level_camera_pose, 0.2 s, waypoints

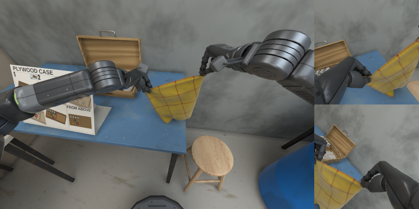R 169 243 401, -11 91 41, -23 -42 88, 0, tips 15 40 125, 23 45 124, 8 50 126, -10 43 56, -22 42 51. L -34 340 412, 43 89 15, -6 19 -98, 0, tips 14 -40 125, 24 -47 125, 4 -50 126, -13 -47 121, -28 -49 109. Base. Head 0 42. Camera 561, 0 72 69, 100 0 0
R542561350489591541477458588000t500500500i500500500m500500500r500500500l500500500 L491585353543589515494519402000t500500500i500500500m500500500r500500500l500500500 B500500500 E500500

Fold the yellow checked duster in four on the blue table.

R543563349489591541477458588000t502523491i497493497m497489494l501499501 L489580354531594513488518402000t503476490i496511495m501508496l500499500
